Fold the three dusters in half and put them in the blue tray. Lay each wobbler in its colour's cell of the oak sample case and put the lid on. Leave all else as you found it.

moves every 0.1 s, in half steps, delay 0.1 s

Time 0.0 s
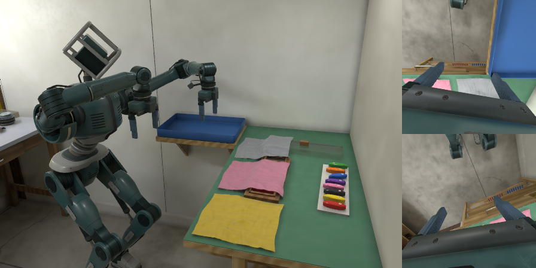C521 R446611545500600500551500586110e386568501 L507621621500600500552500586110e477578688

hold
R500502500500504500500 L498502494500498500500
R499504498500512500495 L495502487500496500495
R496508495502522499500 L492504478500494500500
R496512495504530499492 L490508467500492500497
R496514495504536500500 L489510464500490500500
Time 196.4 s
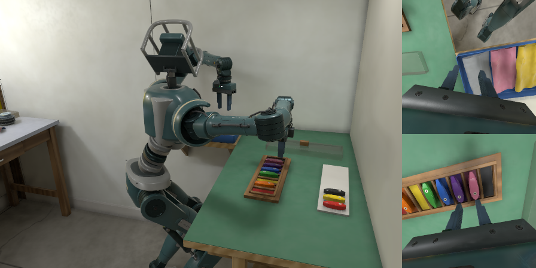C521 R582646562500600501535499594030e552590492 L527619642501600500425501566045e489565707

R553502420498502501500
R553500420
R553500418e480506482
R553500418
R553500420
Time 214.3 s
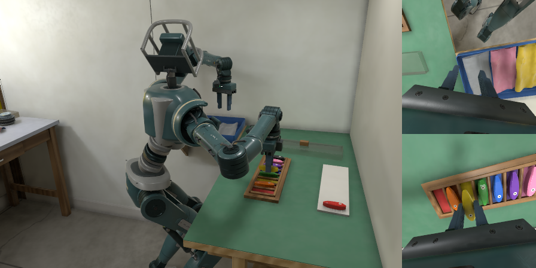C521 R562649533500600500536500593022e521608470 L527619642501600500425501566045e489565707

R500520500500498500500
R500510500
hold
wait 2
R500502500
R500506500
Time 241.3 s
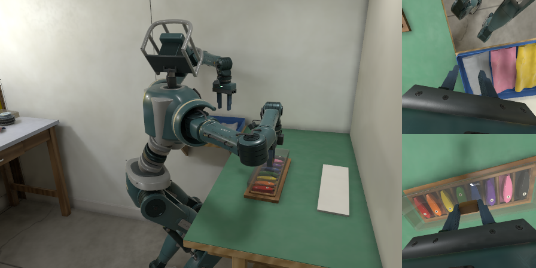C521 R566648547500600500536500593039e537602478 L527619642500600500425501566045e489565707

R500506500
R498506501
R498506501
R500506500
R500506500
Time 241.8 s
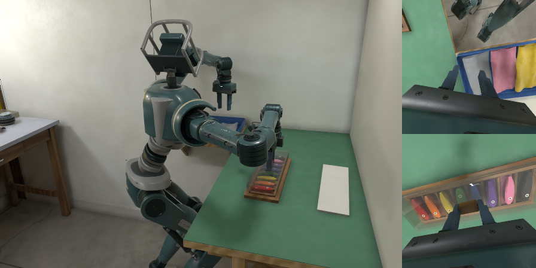C521 R566650547500600500536500593039e537602478 L527619642500600500425501566045e489565707

R500504500
R500504500
R500506500
R500506500
R500506500
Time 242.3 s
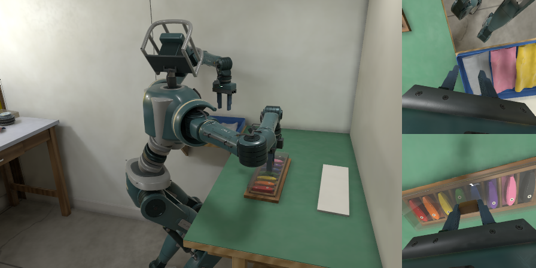C521 R566652547501600500536500593039e537603478 L527619642500600500425501566045e489565707

R500508500
R500498500
hold
hold
hold
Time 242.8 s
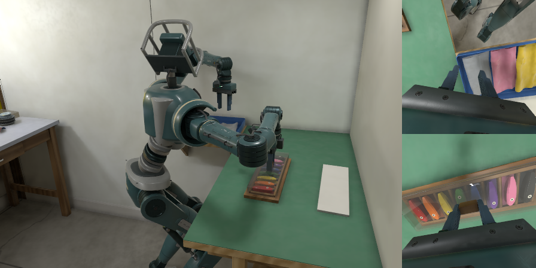C521 R566652547500600500536500593039e537603478 L527619642500600500425501566045e489565707

hold
hold
hold
R500502500
R500504500
R500506500
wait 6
R500504500
hold
hold
hold
R500498500
hold
hold
hold
R500500500500500500520
hold
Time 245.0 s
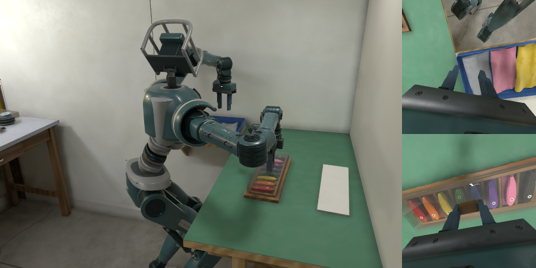C521 R566652547500600500536500593039e537603478 L527619642500600500425501566045e489565707

hold
hold
hold
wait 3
R500496500500500500503
R500488500500500500506
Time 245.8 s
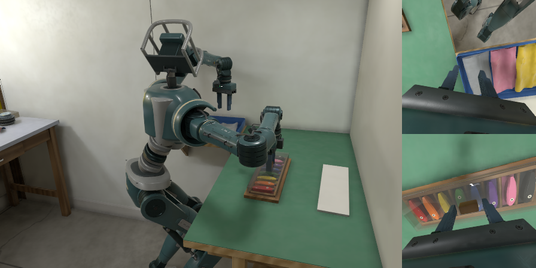C521 R566652547500600500536500593060e537603478 L527619642501600500425501566045e489565707

R500476500
R500466500500500500504
R500462500
R500460500500500500503
R500460500
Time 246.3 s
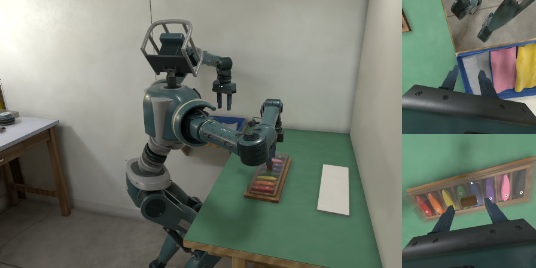C521 R566644547500600500536500593072e537602478 L527619642501600500425501566045e489565707

R501460497500500500508
R502458493
R503452490500500500513
R505446485
R508444482500500500511
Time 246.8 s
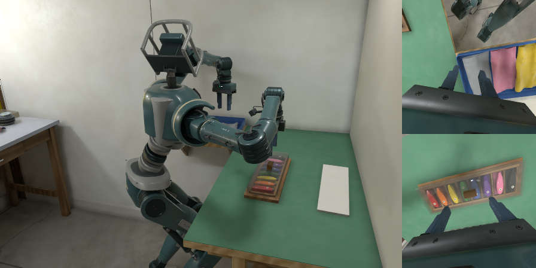C521 R567632546501600500536500593093e538600479 L527619642501600500425501566045e489565707

R506452483
R506466487
R504482492
hold
hold
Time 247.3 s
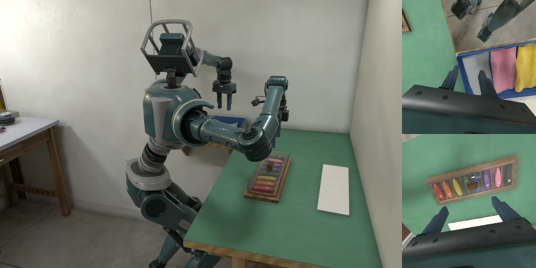C521 R568622542501600500536500593100e539598479 L527619642501600500425501566045e489565707

hold
hold
hold
hold
hold
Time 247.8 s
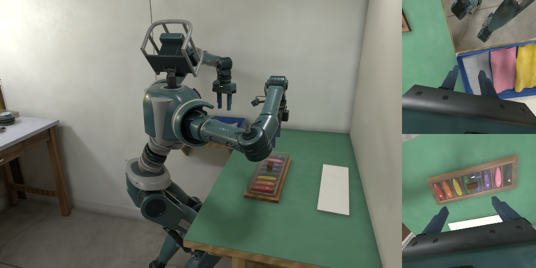C521 R568622542501600500536500593100e539598479 L527619642501600500425501566045e489565707

hold
hold
hold
hold
hold
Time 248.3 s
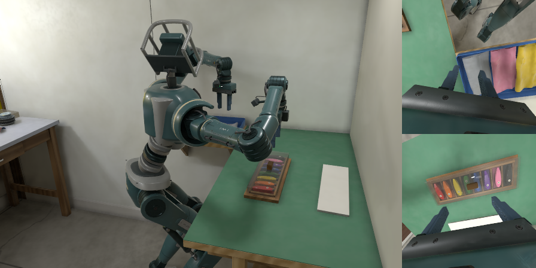C521 R568622542501600500536500593100e539598479 L527619642501600500425501566045e489565707

done
